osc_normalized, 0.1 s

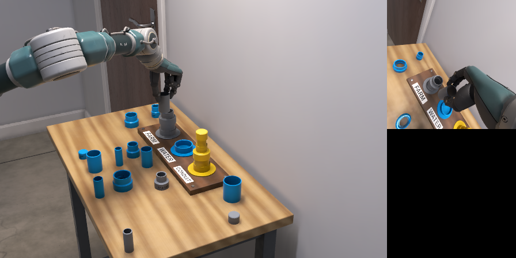R 634 -235 176, -2 0 -100, 97 26 -2, 27, tips 15 24 124, 24 65 125, 6 67 125, -10 43 56, -22 42 51. Base. Camera -140 -1386 796, 54 70 -47, 79 -61 -1

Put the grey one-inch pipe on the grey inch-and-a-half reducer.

[0.062, 0.064, -0.011, 0.000, 0.000, 0.000, 0.76, 0.000, 0.000, 0.000, 0.000, 0.000, 0.000, 0.000, 0.000, 0.000, 0.000, 0.000, 0.000, 0.000, 0.000, 0.000, 0.000, 0.000, 0.000]
